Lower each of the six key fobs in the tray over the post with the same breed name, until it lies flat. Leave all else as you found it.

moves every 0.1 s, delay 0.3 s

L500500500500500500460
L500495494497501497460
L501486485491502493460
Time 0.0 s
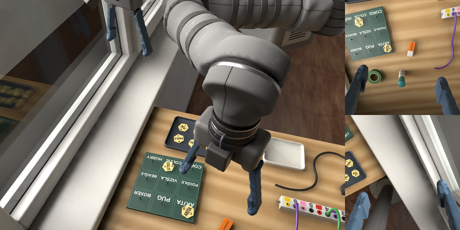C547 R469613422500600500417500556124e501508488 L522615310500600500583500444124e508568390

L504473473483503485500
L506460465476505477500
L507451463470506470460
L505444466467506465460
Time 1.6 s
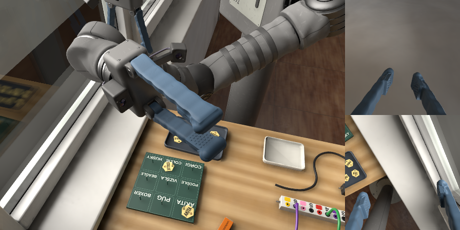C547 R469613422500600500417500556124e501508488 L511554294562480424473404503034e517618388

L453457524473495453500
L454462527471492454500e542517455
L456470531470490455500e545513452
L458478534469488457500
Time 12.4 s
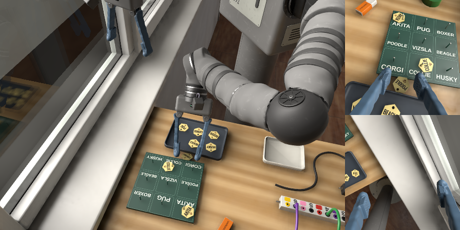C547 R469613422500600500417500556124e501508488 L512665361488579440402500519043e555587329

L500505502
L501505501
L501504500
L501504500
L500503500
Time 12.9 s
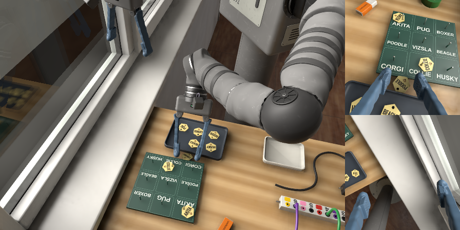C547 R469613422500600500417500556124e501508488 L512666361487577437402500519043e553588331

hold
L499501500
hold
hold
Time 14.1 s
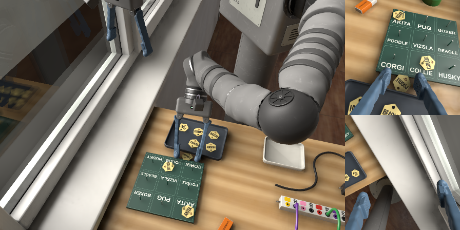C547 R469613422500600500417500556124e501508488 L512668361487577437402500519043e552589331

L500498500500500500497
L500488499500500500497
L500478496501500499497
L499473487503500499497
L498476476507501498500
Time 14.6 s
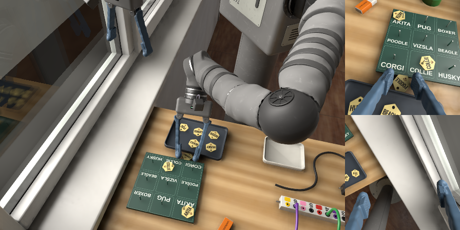C547 R469613422500600500417500556124e501508488 L512667361487577437402500519033e552589331

L497486461512501497500
L496494450515502497497
L496499444517503497497
L496501445517504497497
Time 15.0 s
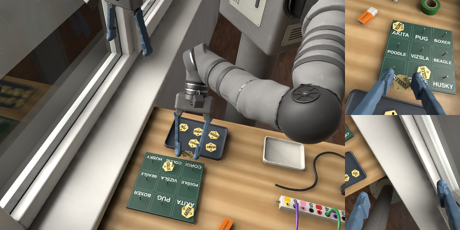C547 R469613422500600500417500556124e501508488 L511659356488580441402500520033e558584328

L497505457513503498497
L498509472509502499497
L499509487504501500497
L500505495501501500497
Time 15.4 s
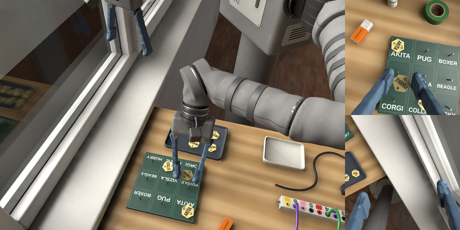C547 R469613422500600500417500556124e501508488 L510659338491591459403501522033e583585320

hold
L500500500
hold
hold
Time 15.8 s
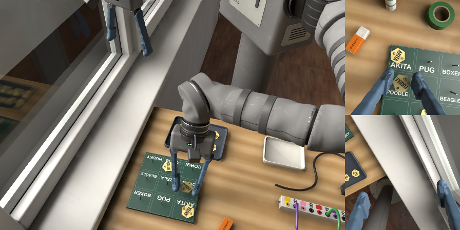C547 R469613422500600500417500556124e501508488 L510661333491593464403500524033e589586320

L499501500
L498502500
L498503500
L499503500
L500503500
L500504500
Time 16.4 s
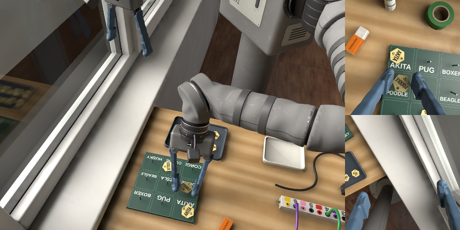C547 R469613422500600500417500556124e501508488 L509662333491593463403500524033e589586320

L500505500
L500506500
L500506500
L500506500
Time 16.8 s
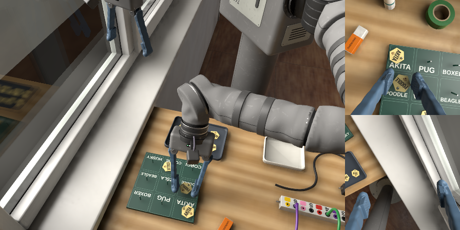C547 R469613422500600500417500556124e501508488 L509663333491593463403500524033e589586320

L500507500
L500506500
L500505500
L500502500
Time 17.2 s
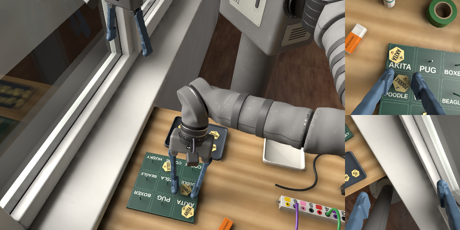C547 R469613422500600500417500556124e501508488 L509665333491593463403500524033e588587320

hold
L500500500500500500497
hold
hold
hold
hold
hold
L500500500500500500511
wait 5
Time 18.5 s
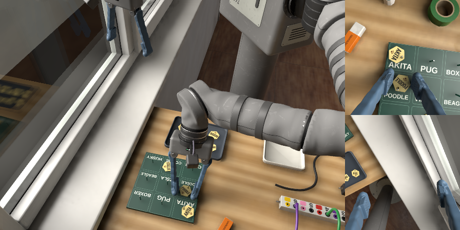C547 R469613422500600500417500556124e501508488 L509666333491593463403500524033e588588320

L500494500
L500483500
L501476505501501500500
L503477516503502499500
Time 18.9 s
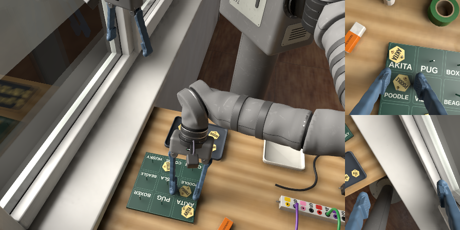C547 R469613422500600500417500556124e501508488 L509666333491593463403500524044e588588320

L506484532505505498496
L509492549507507497500
L511498556508508497492
L511500552508507497500
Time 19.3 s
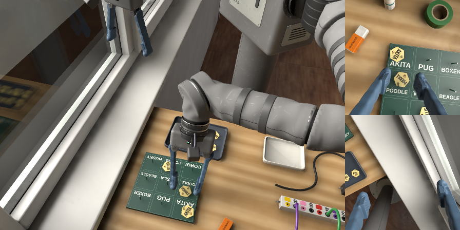C547 R469613422500600500417500556124e501508488 L510660334490593465403500525044e589585320

L509501545508507497500
L508501542507506497500
L508503543507506497500
L509507547507507497500
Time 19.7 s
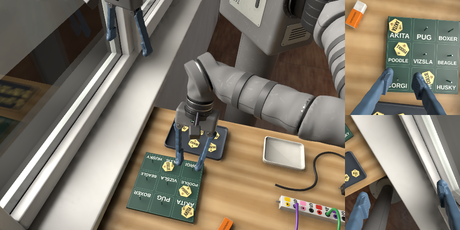C547 R469613422500600500417500556124e501508488 L513658352490596473406500533036e586585320

L508513542506507497497
L506520529505505498500
L503520514
hold
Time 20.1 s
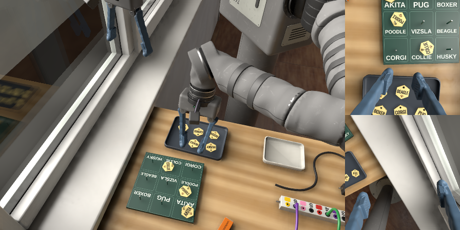C547 R469613422500600500417500556124e501508488 L515659367492598482408500540036e580586321

hold
hold
hold
hold
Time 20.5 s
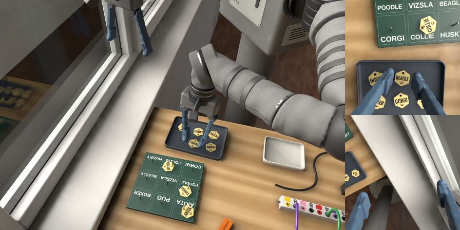C547 R469613422500600500417500556124e501508488 L517665374493599486410500544033e577589322

hold
L500506500
L499511500
L499514500
L499513500
L500508500
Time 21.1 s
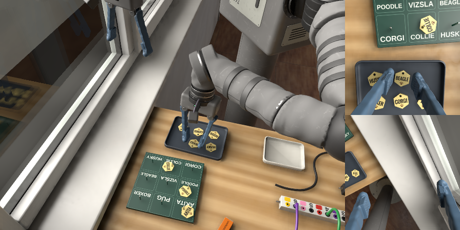C547 R469613422500600500417500556124e501508488 L517665374493599486410500544033e577590322

hold
L500505500500500500490
hold
hold
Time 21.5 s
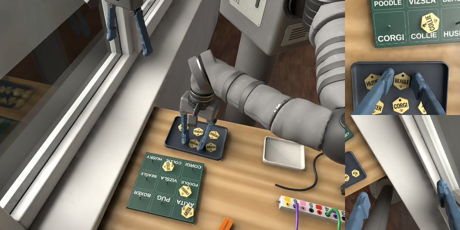C547 R469613422500600500417500556124e501508488 L517669374493599486410500544033e577592322

hold
hold
hold
L500500500
L500490500
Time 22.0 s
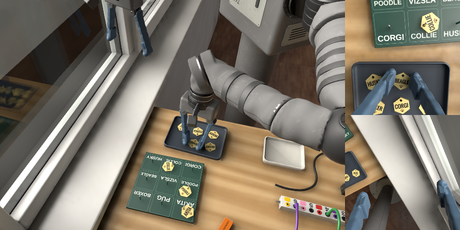C547 R469613422500600500417500556124e501508488 L517669374493599486410500544026e577592322

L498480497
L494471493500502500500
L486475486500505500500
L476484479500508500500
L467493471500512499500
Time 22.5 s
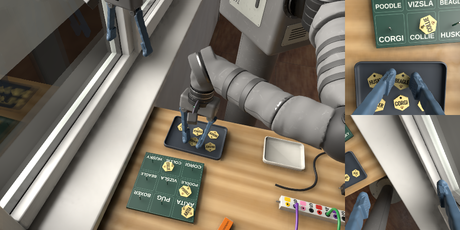C547 R469613422500600500417500556124e501508488 L516665374493599486410500544026e577590322

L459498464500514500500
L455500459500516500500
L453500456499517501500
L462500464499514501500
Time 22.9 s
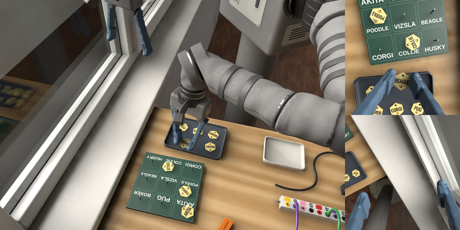C547 R469613422500600500417500556124e501508488 L508659366492599487416500553026e578587321

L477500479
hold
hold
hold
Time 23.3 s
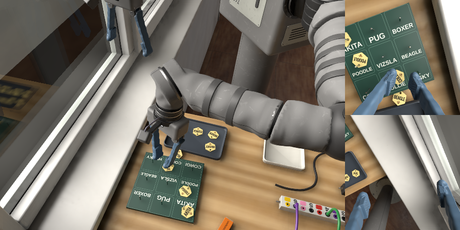C547 R469613422500600500417500556124e501508488 L493659352490599489426500568023e575589322

L505500506496498504496
L509500512491496508490
L514501517487494511500
L515501519485493513485
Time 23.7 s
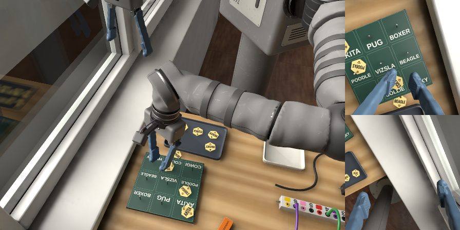C547 R469613422500600500417500556124e501508488 L492659352489599488427500569023e574589322

L515500520485493513500
L515501520485493513497
L513506518486494511500
L511512515488494509500
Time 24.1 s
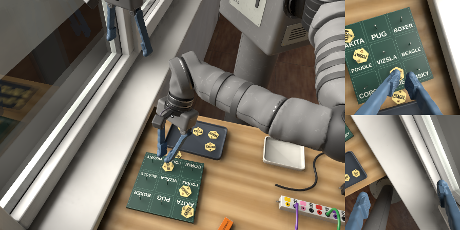C547 R469613422500600500417500556124e501508488 L497659357478594473423500563006e576590322

L507517510492496506500
L504518505
L502513501
L500507500
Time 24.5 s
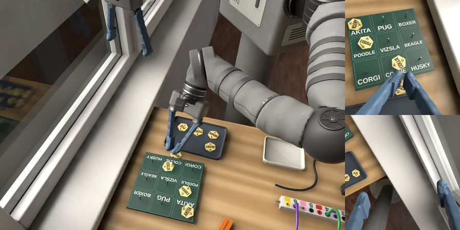C547 R469613422500600500417500556124e501508488 L501662363469584456418500558004e570593324

hold
hold
hold
hold
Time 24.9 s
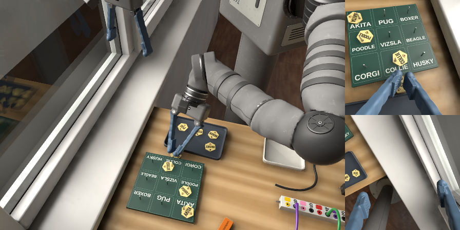C547 R469613422500600500417500556124e501508488 L502666364468583454418500557004e568597326

hold
L500502500
L500503500
L500504500
L500503500
L500503500
L500504500
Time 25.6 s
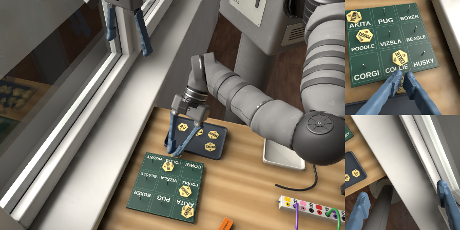C547 R469613422500600500417500556124e501508488 L502667364468583454418500557004e568597326

L500504500
L500504500
L500503500
L500503500500500500497
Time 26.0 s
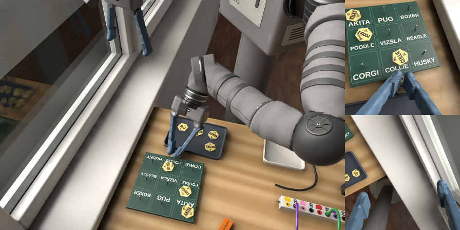C547 R469613422500600500417500556124e501508488 L502668364468583454418500557004e568598326

L500500500
hold
hold
L500500500500500500503
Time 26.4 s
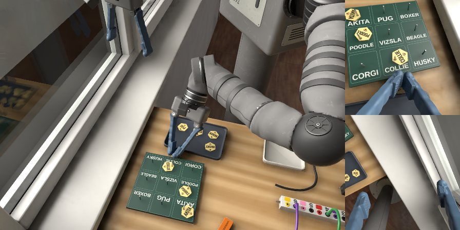C547 R469613422500600500417500556124e501508488 L502668364468583454418500557000e568598326

L500500500500500500506
hold
hold
hold
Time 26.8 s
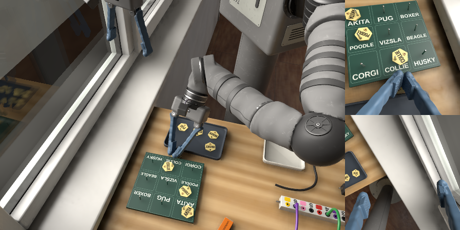C547 R469613422500600500417500556124e501508488 L502668364468583454418500557000e568598326

L497501500
L492501502
L486501504
L483501505
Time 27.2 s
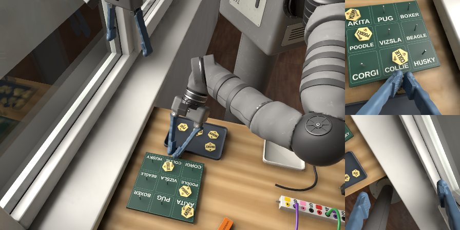C547 R469613422500600500417500556124e501508488 L502668364468583454418500557002e568598326

L482501505
L482501505
L483501506500502500500
L483501507501504499500
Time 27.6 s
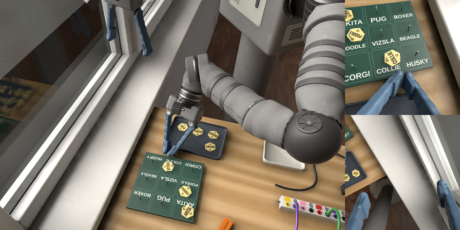C547 R469613422500600500417500556124e501508488 L497668365468583454418500557001e565598327

L484501509503506498500
L484501510505508497500
L486501512506510496500
L487501514506512495500
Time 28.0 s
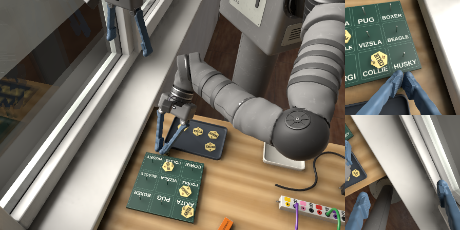C547 R469613422500600500417500556124e501508488 L491668367468584455419500559000e560599329

L489502515506513494500
L491502515506513494500
L494498512505511495505
L496492507504507497500
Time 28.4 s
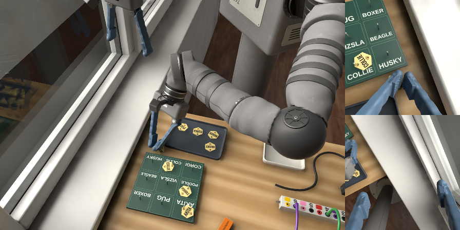C547 R469613422500600500417500556124e501508488 L486668371468588465427500568002e559598330

L499488503504505496513
L501490500506505493500
L502494500508506490524
L503497500509507488500
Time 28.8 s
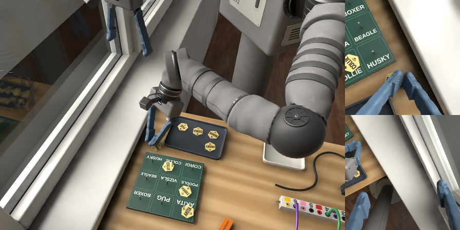C547 R469613422500600500417500556124e501508488 L484667375469591473435500576002e558597330

L503498500509507488508
L502499501508507489500
L501499501506505492500
hold
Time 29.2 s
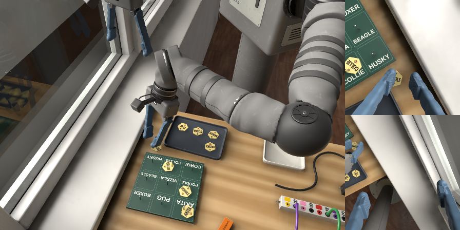C547 R469613422500600500417500556124e501508488 L485665375479596484441501581031e559594329

hold
L501500500
hold
hold
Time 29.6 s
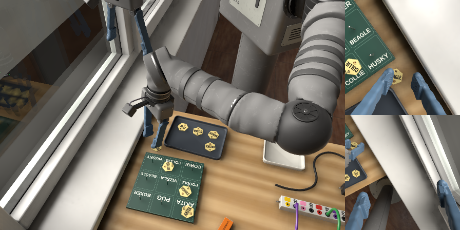C547 R469613422500600500417500556124e501508488 L485665375487599491446500584034e559593328

hold
L500501499500508500500
L500501499500517500500
L501501499500528500500
L501500499500535500500
